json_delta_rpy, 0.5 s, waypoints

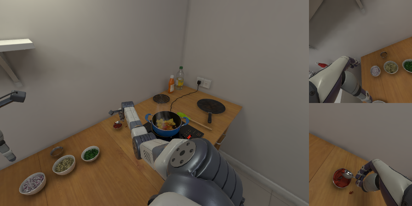R 647 -628 863, 9 -3 -100, 83 -56 9, 2, tips 15 39 125, 24 55 125, 6 55 126, -11 43 57, -22 41 52. L 619 -83 1167, 0 0 -100, -100 0 0, 96, tips 15 12 123, 21 -106 124, 4 -106 125, -13 -107 122, -28 -104 102. Base. Head -63 33. Camera 91 -79 1498, 38 -75 -55, -89 -46 0

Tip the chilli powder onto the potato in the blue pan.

{"right": {"position": {"x": -0.2, "y": -0.1, "z": -0.1}, "grip": 0.00, "thumb": {"thumb_x": -0.1, "thumb_y": 9.6, "thumb_z": -3.1}, "index": {"index_x": -0.6, "index_y": -3.7, "index_z": -1.6}, "middle": {"middle_x": 0.0, "middle_y": -4.6, "middle_z": -1.9}, "ring": {"ring_x": -0.2, "ring_y": 0.2, "ring_z": -0.1}, "little": {"little_x": 1.0, "little_y": -1.3, "little_z": 1.3}}, "base": {"forward": 0.1, "left": 0.0, "turn_left": 0.0}, "head": {"pan": 0.6, "tilt": -0.2}}
